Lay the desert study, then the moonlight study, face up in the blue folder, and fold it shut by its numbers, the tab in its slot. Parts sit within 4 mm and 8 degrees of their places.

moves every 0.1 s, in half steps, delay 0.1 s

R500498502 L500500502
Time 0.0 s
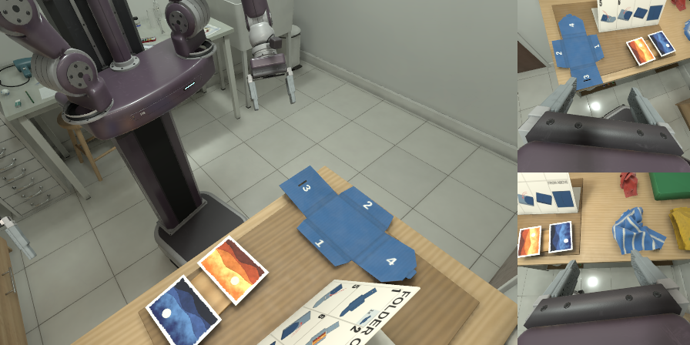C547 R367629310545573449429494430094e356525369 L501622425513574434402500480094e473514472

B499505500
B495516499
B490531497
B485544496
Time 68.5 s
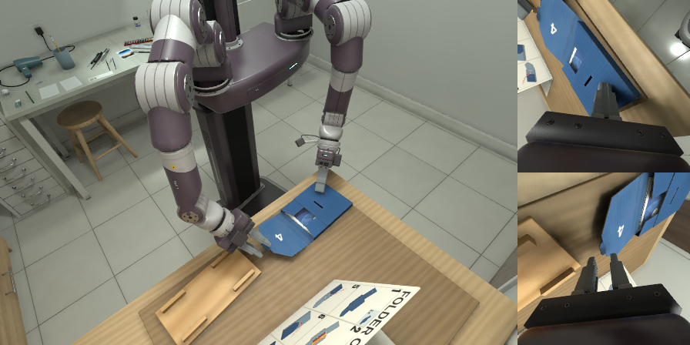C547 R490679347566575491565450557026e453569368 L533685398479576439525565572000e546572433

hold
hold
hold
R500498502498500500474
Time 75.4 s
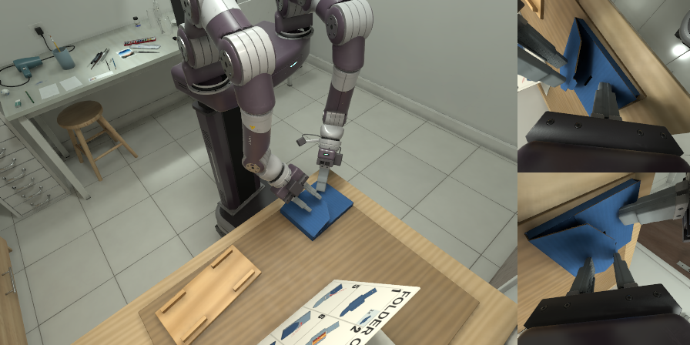C547 R526677380565575490566450556036e488565384 L534685398479576439525565572000e547572434

R476510481
R480506484
R488504490
hold
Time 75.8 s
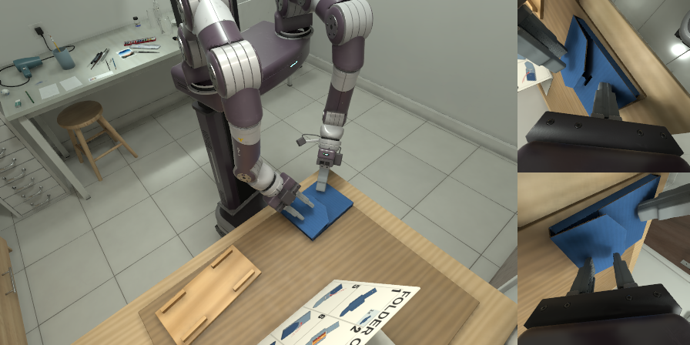C547 R520680375566575490566450556035e483568379 L534685398479576439525565572000e547572434

R500500500
hold
hold
R502500502
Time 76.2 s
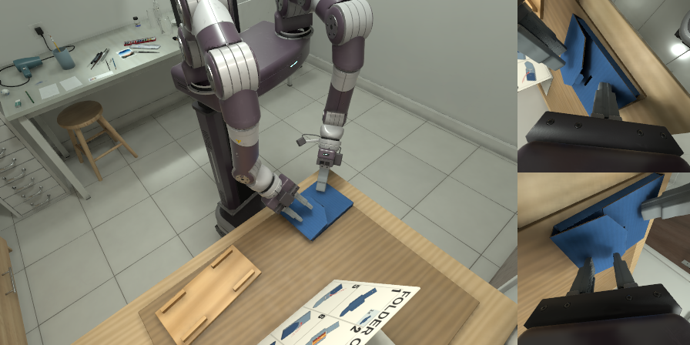C547 R520680375565575490566450556036e482568379 L534685398479576439525565572000e547572434

hold
R504500504
R506500506
R508500508
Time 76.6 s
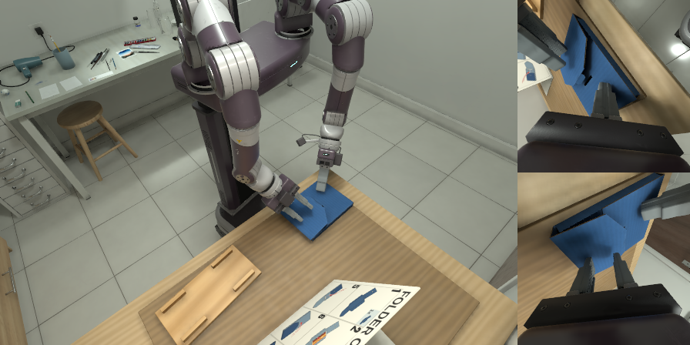C547 R520680375565575490566450556036e483568379 L534685398479576439525565572000e547572434

R508500508
R508498508
R506498506
R506500506
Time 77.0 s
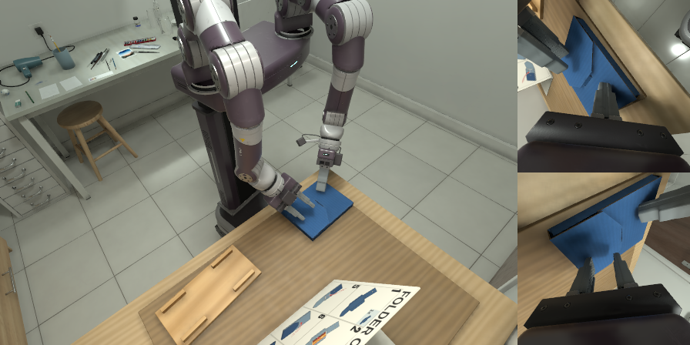C547 R522681376565575490566450556036e484568380 L534685398479576439525565572000e547572434

R504502506
hold
hold
hold
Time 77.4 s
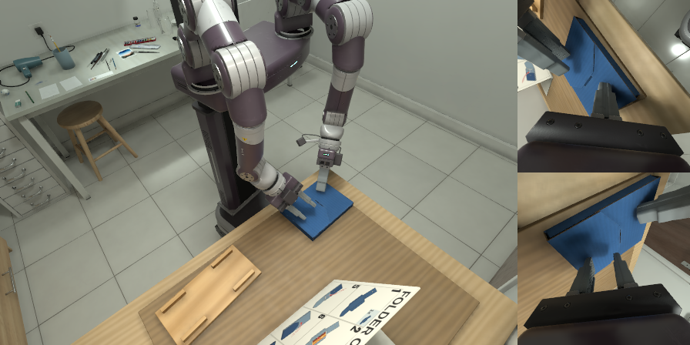C547 R522681377565575490566450556036e485568381 L534685398479576439525565572000e547572434

R500490504 L500496504
R500478504 L500482506
R500460502 L502462512
R500444502500500500540 L504444518500500500540
R500426502500500500540 L507430524500500500540
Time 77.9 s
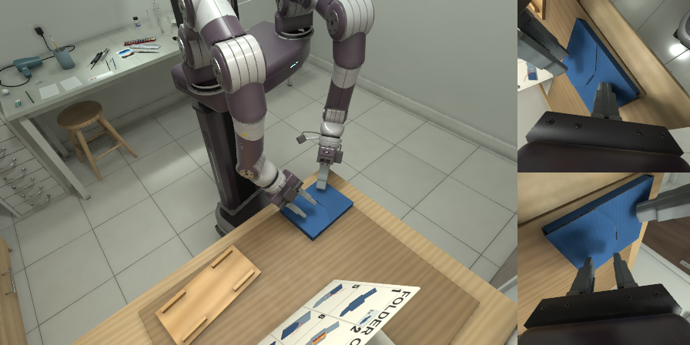C547 R522677377565575490566450556036e485564381 L534682399479577439525564573000e547568434

R500416504500500500540 L511422532500500500540
R500412504500500498523 L513418538500500500540
R502414502 L515420544500500500536
R502426502 L515422544
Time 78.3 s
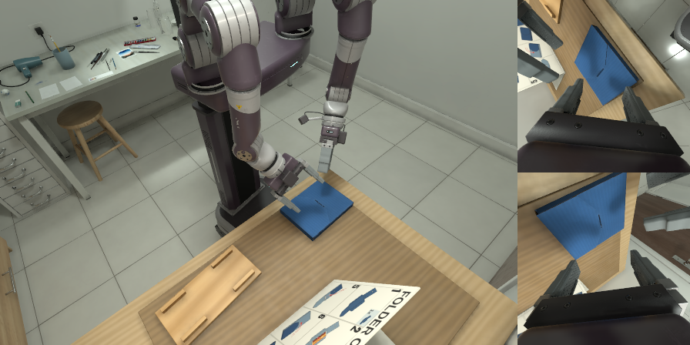C547 R522660377565575490566450556094e483548386 L536666405479577439525564573081e549553439

R502444502 L515424544
R502468502e489474522 L511436536
Re494492512 L509450528
L504472516
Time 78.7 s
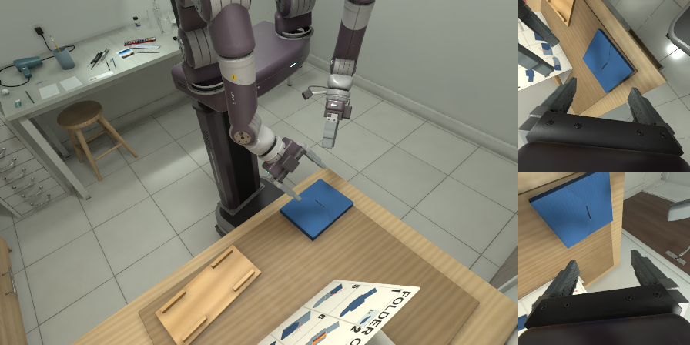C547 R523649377566575490566450556094e480537391 L539651413479577439525564573094e551537449

L502490506
R498500500 L500500502
hold
hold
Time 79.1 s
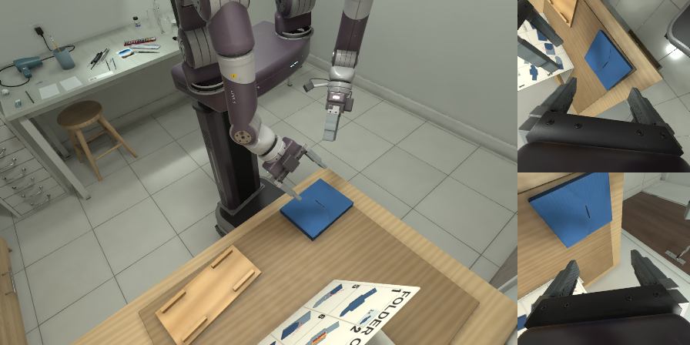C547 R523649377566575490566450556094e480537391 L540647415479577440525564573094e552534451

hold
hold
hold
L498498502
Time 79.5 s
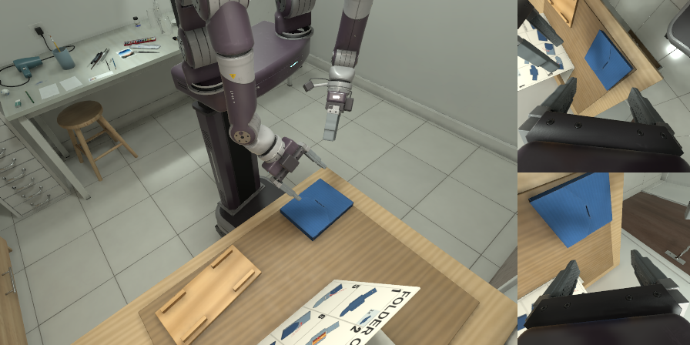C547 R522649377566575490566450556094e480537391 L540647415479577439525564573094e552534451

hold
hold
hold
hold
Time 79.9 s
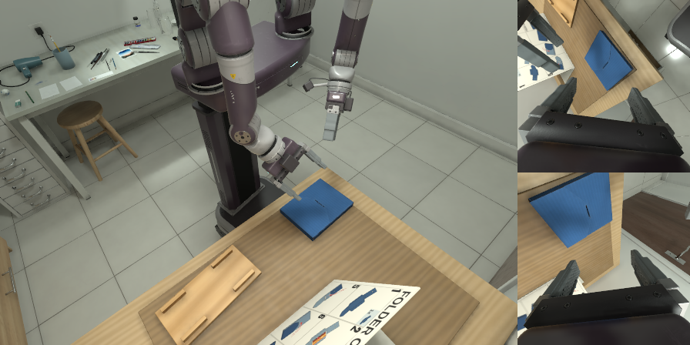C547 R522649377566575490566450556094e480537391 L539647415479577439525564573094e552534451

L500500502
